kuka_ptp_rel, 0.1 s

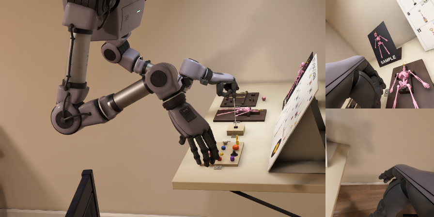R joints -20 10 136 0 -90 40, 326 -305 162, -8 23 -97, 84 -50 -19, 96, tips 15 -12 123, 26 105 124, 5 106 125, -16 106 122, -40 102 103. L joints -37 22 105 -45 -33 81, 319 425 66, 29 17 -94, -82 -46 -34, 0, tips 21 -45 80, 20 -47 125, 5 -43 75, -11 -40 66, -27 -38 59. Torso joints 690. Base. Camera 628 -1578 724, -28 91 -32, 96 26 -11

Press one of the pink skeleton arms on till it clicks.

R: PTP_REL {A1 0.01, A2 -0.12, A3 -0.01, A4 -0.07, A5 0.00, A6 -0.08}
L: PTP_REL {A1 0.74, A2 -0.92, A3 -1.64, A4 -1.37, A5 0.99, A6 0.63}
